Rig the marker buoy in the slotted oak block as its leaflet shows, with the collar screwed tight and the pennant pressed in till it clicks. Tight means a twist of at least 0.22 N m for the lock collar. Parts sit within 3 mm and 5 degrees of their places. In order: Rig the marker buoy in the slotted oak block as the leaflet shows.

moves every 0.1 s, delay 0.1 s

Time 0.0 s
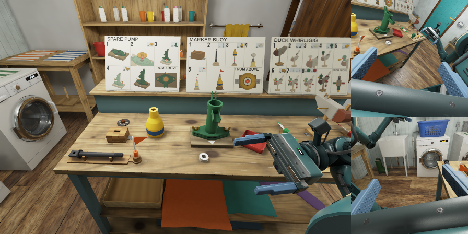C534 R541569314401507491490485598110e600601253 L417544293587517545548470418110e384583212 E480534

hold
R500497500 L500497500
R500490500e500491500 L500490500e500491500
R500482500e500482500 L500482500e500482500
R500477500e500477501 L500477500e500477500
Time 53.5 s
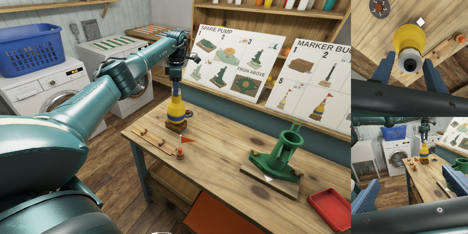C539 R593567247437507577576485564110e576599164 L502591411502600499515499401050e464545346 E536540

L501500500500447500500
L501500500500447500500
L500500500500447500500
L500500500500447500500
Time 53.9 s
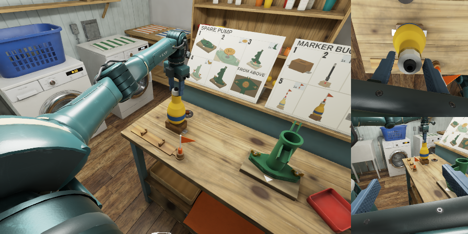C539 R593567247437507577576485564110e576599164 L502591410502600499581497441050e464546346 E536540

L500500500500447500500
L500500500500448500500
L500500500500447500500
L500500500500447500500
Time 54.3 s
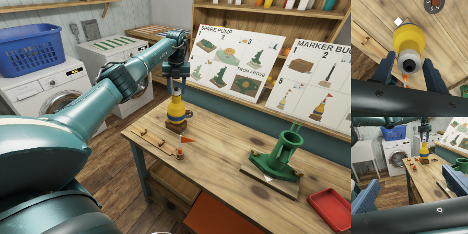C539 R593567247437507577576485564110e576599164 L502591411503600499600497506050e464547346 E536540

L500500500500447500500
L500500500499447500500
L500500500499448500500e505505498
L500500500500447500500
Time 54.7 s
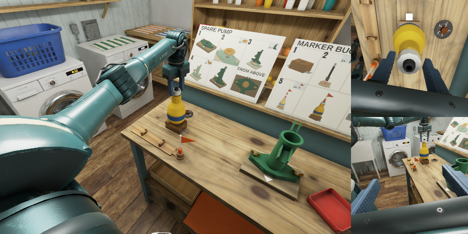C539 R593567247437507577576485564110e576599164 L502591411502600499559499581050e465548346 E536540

L500501499500447501500
L500500500500448501500
L500500500500447500500
L500500500500458500500
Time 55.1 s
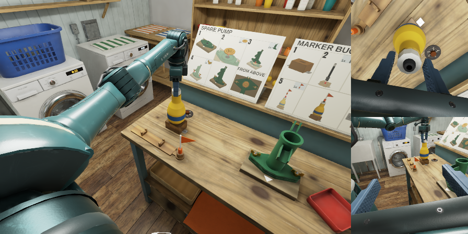C539 R593567247437507577576485564110e576599164 L502591410501600500495500600050e466549345 E536540

L499500500500479500500
hold
hold
L500500500500501500460
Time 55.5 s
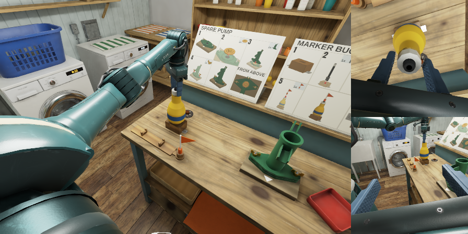C539 R593567247437507577576485564110e576599164 L502591410501600500457501591050e466550345 E536540

L500500500500500500460
L500500500500500500460
L500500500500500500490
L500500500500500500490
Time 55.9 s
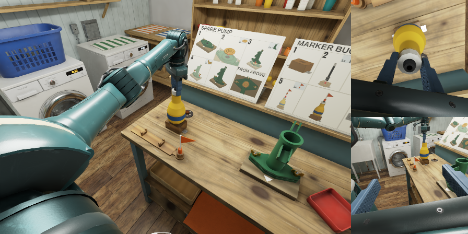C539 R593567247437507577576485564110e576599164 L502591410501600500458501591039e466550345 E536540

L500500500500500500490
L500500500500512500500
L500500500500533500500
L500500500500548500500
L500500500500552500500
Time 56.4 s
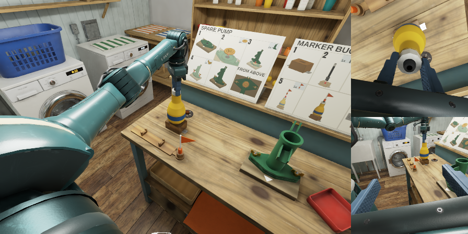C539 R593567247437507577576485564110e576599164 L502591410502600500488500599039e465549346 E536540

L500500500500553500500
L500500500500553500500
L500500500500553500500
L500500500500553500500
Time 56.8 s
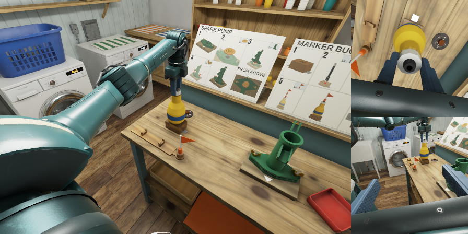C539 R593567247437507577576485564110e576599164 L502591410502600500553499585039e465548346 E536540

L500500500500553500500
L500500500500553500500
L500500500500553500500
L500500500500553500500
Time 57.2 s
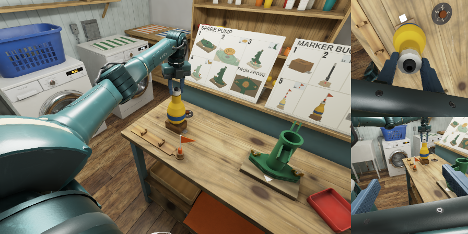C539 R593567247437507577576485564110e576599164 L502592410502600499599498512039e464547346 E536540

L500500500500553500500
L500500500500554500500
L500500500500553500500
L500500500501553500500e499502500
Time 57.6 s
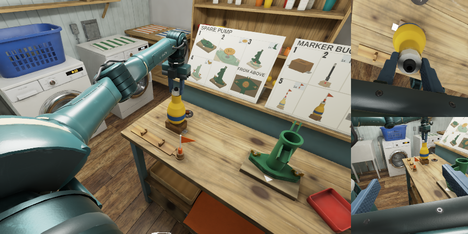C539 R593567247437507577576485564110e576599164 L502592410502600499579498439039e464546346 E536540

L500500500501553500500
L500500500500553500500
L500500501500553500500
L500500501500553500500
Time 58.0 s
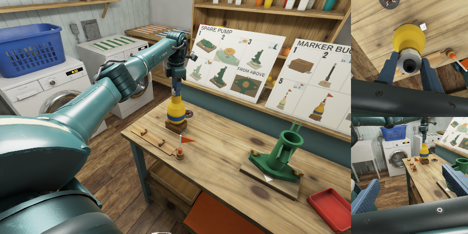C539 R593567247437507577576485564110e576599164 L502592410502600499513498401039e464545346 E536540

L500500500501553500500
L500500500501553500500
L500500501500553500500
L500500501500553500500
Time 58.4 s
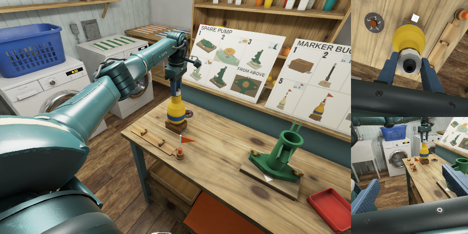C539 R593567247437507577576485564110e576599164 L502592410502600499447500415039e463545346 E536540

L500500500501553500500
L500500500501553499500
L500500501500553500500
L500500501500553500500
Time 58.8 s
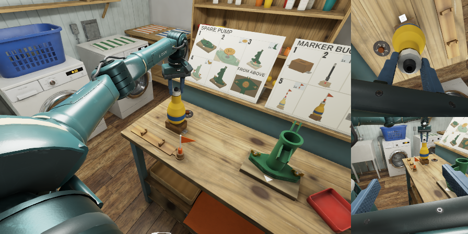C539 R593567247437507577576485564110e576599164 L502592410502600499401502487039e463544346 E536540

L501500500500542500500
L500500500500520499500
hold
hold
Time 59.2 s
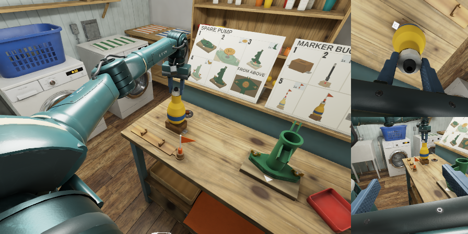C539 R593567247437507577576485564110e576599164 L502592410501600499406502534039e463543346 E536540

L501500500500500500500
hold
hold
L500500500500500499511
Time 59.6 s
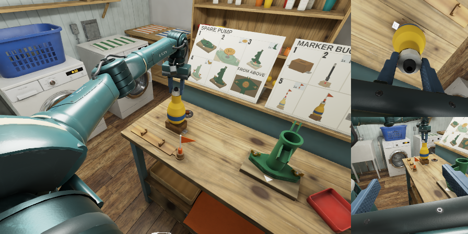C539 R593567247437507577576485564110e576599164 L502592410501600499406501534039e463543346 E536540

hold
L500500500500500500500
L500500500
L500500500500488500500
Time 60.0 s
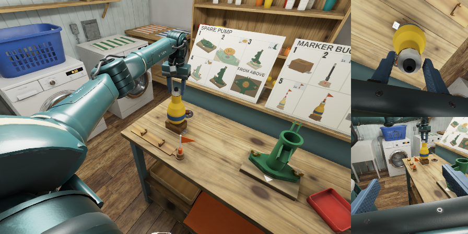C539 R593567247437507577576485564110e576599164 L502592410502600499406502534050e463543346 E536540

L499500500500467500500
L499500500500453500500
L500500500500448500500e502506499
L500500500500447500500
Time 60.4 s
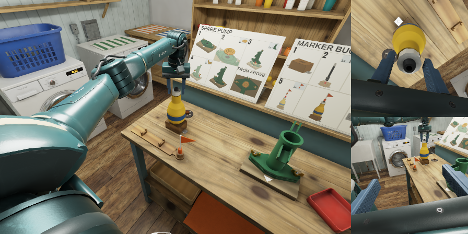C539 R593567247437507577576485564110e576599164 L502592410502600499401501485050e463544346 E536540

L500501500500447500500
L500500500500447500500
L500500500500447500500
L500500500500448500500
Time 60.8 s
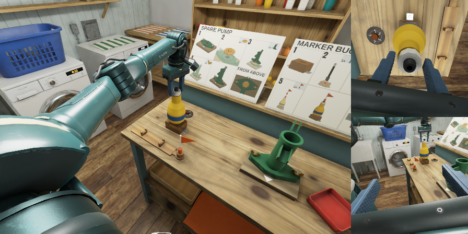C539 R593567247437507577576485564110e576599164 L502592410502600499441500419050e464545346 E536540

L501500500500447500500
L501500500500447500500
L500500500500447500500
L500500500500447500500
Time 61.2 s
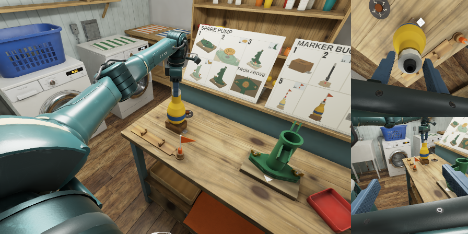C539 R593567247437507577576485564110e576599164 L502592410502600499506499400050e464546346 E536540

L500500500500447500500
L500501500500447500500
L500500500500446500500
L500500500500447500500
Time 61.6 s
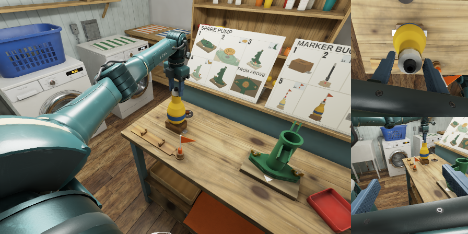C539 R593567247437507577576485564110e576599164 L502592410502600499581498441050e464547346 E536540

L500500500500447500500
L500500500500448500500
L501500500500447500500
L500500500500447500500
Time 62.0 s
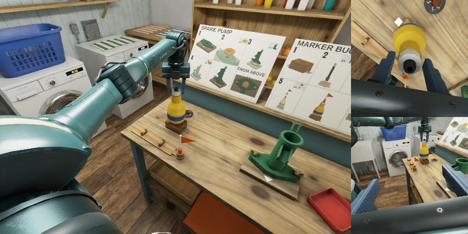C539 R593567247437507577576485564110e576599164 L502592411502600499600498506050e464547346 E536540

L500500500500447500500
L499500500500448500500e503505500
L500500499500448500500
L500500500500447500500
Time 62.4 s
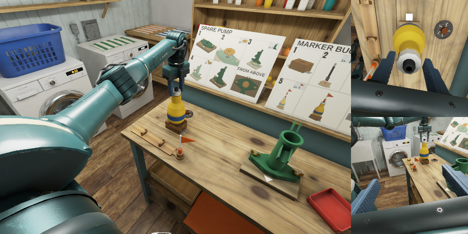C539 R593567247437507577576485564110e576599164 L502592411502600500559499581050e465549346 E536540

L500500500499447500500
L500500500499447500500
L500500500500447500500
L500500500500458500500
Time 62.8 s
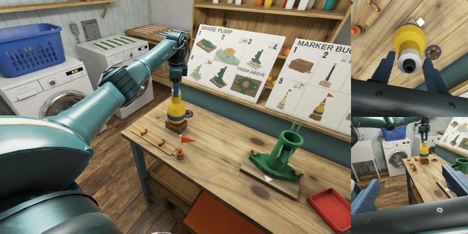C539 R593567247437507577576485564110e576599164 L502592411502600499484501599050e466549345 E536540

L500500500500480500500
hold
L500500500
L500500500500500500460
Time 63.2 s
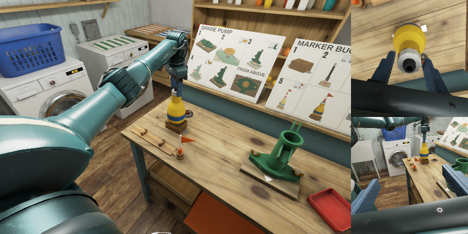C539 R593567247437507577576485564110e576599164 L502592411502600500458501591050e466550345 E536540

L500500500500500500460
L500500500500500500460
L500500500500501500460
hold
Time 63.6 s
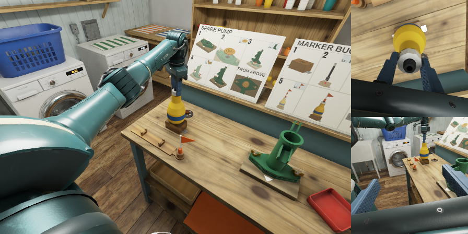C539 R593567247437507577576485564110e576599164 L502592410502600500458501591039e466550345 E536540

L500500500500500500500
L500500500500511500500
L500500500500532500500
L500500500500547500500
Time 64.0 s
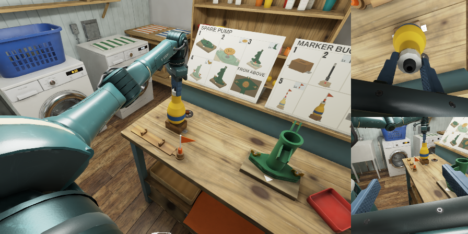C539 R593567247437507577576485564110e576599164 L502592410502600500470501595039e466549345 E536540

L500500500500552500500
L500500500500553500500
L500500500500553500500
L500500500500552500500
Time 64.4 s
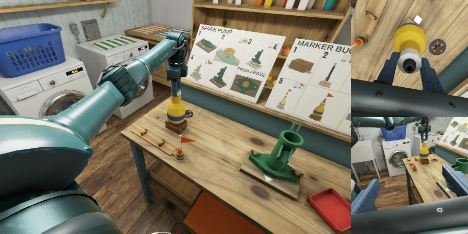C539 R593567247437507577576485564110e576599164 L502592410502600500536500593039e465548346 E536540

L500500500500552500500
L500500500500552500500
L500500500500553500500
L500500500500553500500
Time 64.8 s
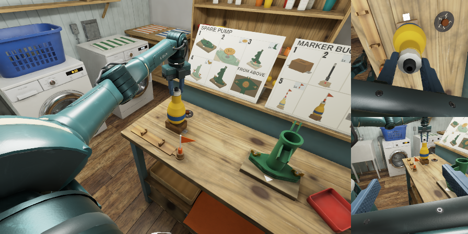C539 R593567247437507577576485564110e576599164 L502592410502600499591498543039e464547346 E536540

L500500500500552500500e500502499
L500500500501553500500
L500500500501553500500
L500500501500553500500
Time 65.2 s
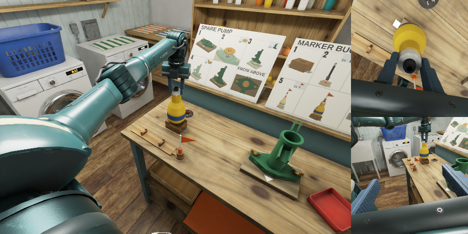C539 R593566247437507577576485564110e576599164 L502592410502600499590498457039e464547346 E536540

L500500501500552500500
L500500500500552500500
L500500500501553500500
L500500500500553500500
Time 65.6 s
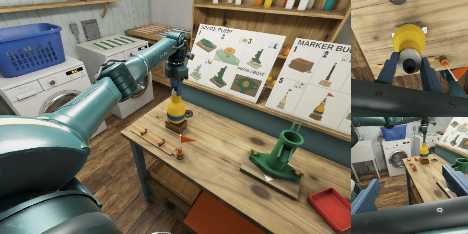C539 R593567247437507577576485564110e576599164 L502592410502600499543498410039e464546346 E536540

L500500501500552500500
L500500500500552500500
L500500500500553499500
L500500500500541499500
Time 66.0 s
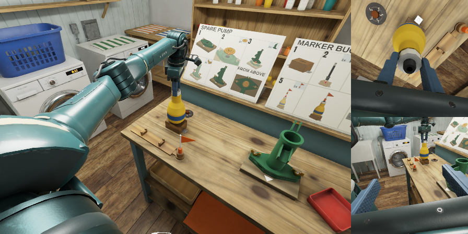C539 R593567247437507577576485564110e576599164 L502592410501600499459500409039e463545346 E536540

L500500500500521500500
hold
hold
L500500500500516500500
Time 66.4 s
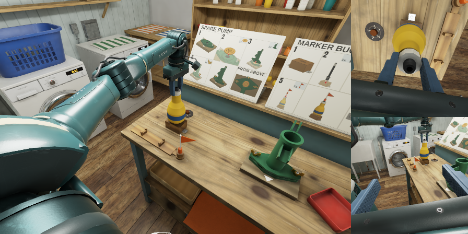C539 R593567247437507577576485564110e576599164 L502592410502600499436500424038e463544346 E536540

L500500500500529500500
L500500500500521500500
L500500500500509500500
hold
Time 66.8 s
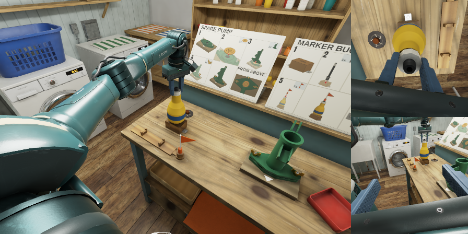C539 R593567247437507577576485564110e576599164 L502592410502600499419501442036e463544346 E536540

L500500500
L500500500500503500513
hold
hold
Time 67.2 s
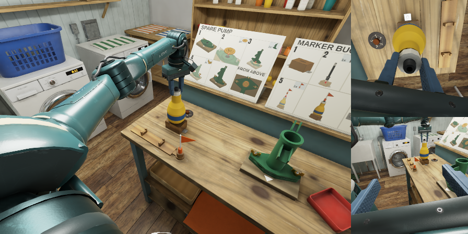C539 R593567247437507577576485564110e576599164 L502592410502600499418501443041e463544346 E536540

hold
L500499500
L500493500
L500487499500499500497
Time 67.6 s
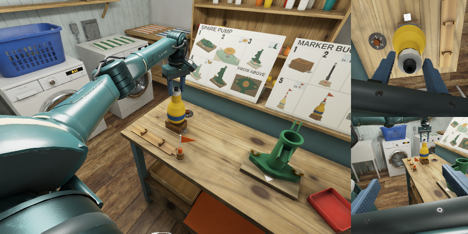C539 R593567247437507577576485564110e576599164 L502591410502600499417501445049e463543346 E536540

L501480494500497499500
L502477487500494498500
L504482475499490495500e471508499
L506490464499485493500e464517497
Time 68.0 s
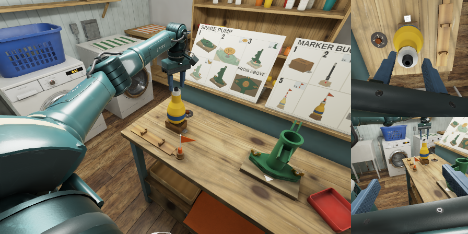C539 R593567247436507577576485564110e576599164 L502584408503600499419502441046e459542347 E536540

L506493459499483493500
L507493457498482493500
L507494457498482492500
L507494458498482492500
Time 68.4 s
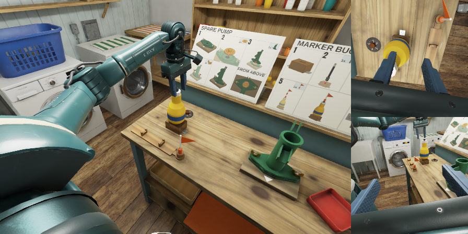C539 R593567247436507577576485564110e576599164 L505580389514599500438509422046e441550344 E536540

L507495460498482492500
L507497461498482492500
L506501464498482492500
L504504468498482492500
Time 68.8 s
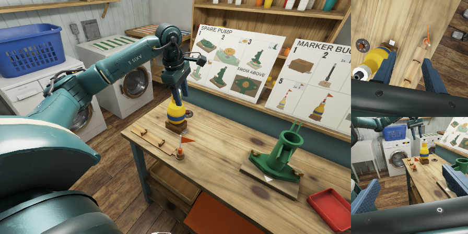C539 R593567247436507577576485564110e576599164 L508578372524597504462513408046e430553340 E536540

L502509472498482492500
L500513476498483492500
L499517479498483492500
L497521483498483492500
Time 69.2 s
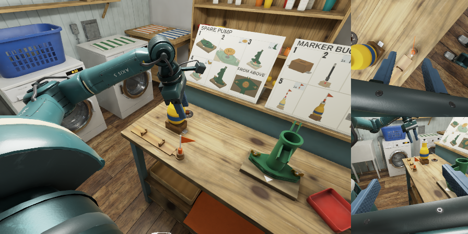C539 R593567247436507577576485564110e576599164 L509583361533594510489514402046e421554335 E536540

L496526487498482493500
L494529491499482493500
L493533495499483492500
L491537498499483492500
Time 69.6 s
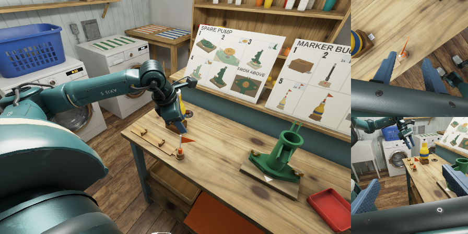C539 R593567247436507577576485564110e576599164 L507594356539590518517512402046e412554328 E536540

L490540499499482492500
L489540500499482493500
L489540501499482493500
L489540501499483492500
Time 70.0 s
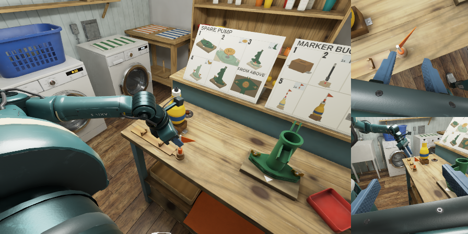C539 R593567247437507577576485564110e576599164 L503609356543587526540508409046e407554324 E536540

L489539500499483492500
L490535500499484493500
L493527500499488495500e500508497
L495517500500492497500
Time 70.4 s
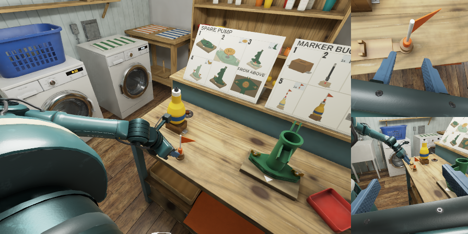C539 R593567247437507577576485564110e576599164 L499626356544582536562501422046e405558321 E536540

L498507501
hold
L500500501
hold
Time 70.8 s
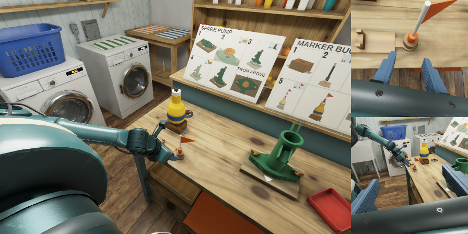C539 R593567247437507577576485564110e576599164 L497630356543581539568499427046e405559320 E536540

hold
hold
L503501502500500500488
L506503505
L511506509
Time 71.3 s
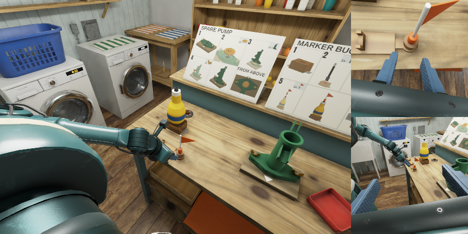C539 R593567247437507577576485564110e576599164 L499631357543581539568499426034e406560321 E536540

L515508513
L518508515
L517508515
L513506512
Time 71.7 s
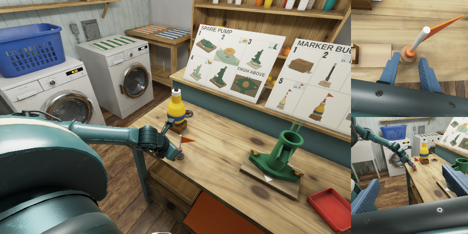C539 R593567247437507577576485564110e576599164 L505634363543581539568499426034e412568323 E536540

L507504507
L503502503
hold
hold
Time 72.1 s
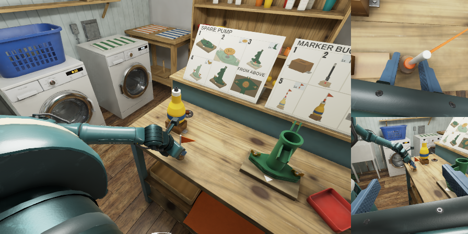C539 R593567247437507577576485564110e576599164 L507635365543581539568499426034e414570323 E536540

L500500500500500500466
hold
hold
hold
hold
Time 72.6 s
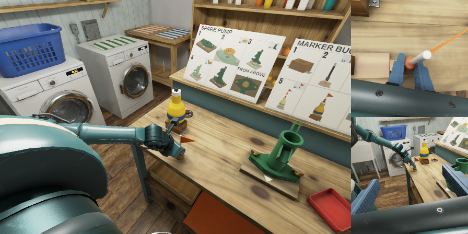C539 R593567247437507577576485564110e576599164 L507635365543581539568499426017e414570323 E536540

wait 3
L500496500
L500491500
L500483500
L500477502
